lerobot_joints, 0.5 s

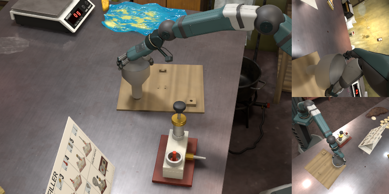R joints 39 48 66 23 -38, 638 -479 183, -7 -42 -90, 99 -16 -1, 96, tips 16 -14 122, 22 111 121, 4 110 124. Torso joints 604. Base. Camera 1096 990 1334, -24 -72 -65, -94 33 -1
{"j1.pos": 38.9, "j2.pos": 47.6, "j3.pos": 66.2, "j4.pos": 22.7, "j5.pos": -38.4, "grip.pos": 100, "thumb_x.pos": 16.0, "thumb_y.pos": -13.7, "thumb_z.pos": 121.6, "index_x.pos": 21.7, "index_y.pos": 111.3, "index_z.pos": 120.7, "middle_x.pos": 4.4, "middle_y.pos": 110.0, "middle_z.pos": 124.3, "t1.pos": 604.0, "forward.pos": 0.0, "left.pos": 0.0, "turn_left.pos": 0.0}

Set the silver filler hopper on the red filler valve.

{"j1.pos": 37.7, "j2.pos": 40.8, "j3.pos": 67.8, "j4.pos": 27.1, "j5.pos": -37.6, "grip.pos": 98, "thumb_x.pos": 12.0, "thumb_y.pos": -3.7, "thumb_z.pos": 123.6, "index_x.pos": 20.7, "index_y.pos": 102.9, "index_z.pos": 123.9, "middle_x.pos": 5.5, "middle_y.pos": 98.0, "middle_z.pos": 126.4, "t1.pos": 604.2, "forward.pos": 0.0, "left.pos": 0.0, "turn_left.pos": 0.0}
